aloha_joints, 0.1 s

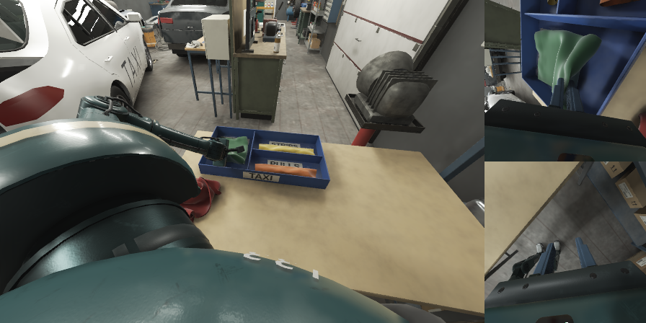R joints 74 65 -100 110 -109 67 45, 412 -304 112, 9 0 -100, 9 -100 1, 40. L joints 45 78 -84 98 15 -47 10, 451 530 84, 56 42 -72, -58 -42 -70, 8. Torso joints 497. Base. Head 45 45. Camera 87 57 627, 50 50 -71, 71 -71 0
[0.785, 1.361, -1.469, 1.716, 0.266, -0.816, 0.180, 0.07, 1.294, 1.127, -1.743, 1.915, -1.911, 1.162, 0.783, 0.36, 0.497, 0.000, 0.000, 0.000, 0.786, 0.785]

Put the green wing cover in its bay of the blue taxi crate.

[0.776, 1.357, -1.472, 1.720, 0.261, -0.818, 0.192, 0.04, 1.294, 1.127, -1.743, 1.915, -1.911, 1.162, 0.783, 0.36, 0.497, 0.000, 0.000, 0.000, 0.785, 0.785]
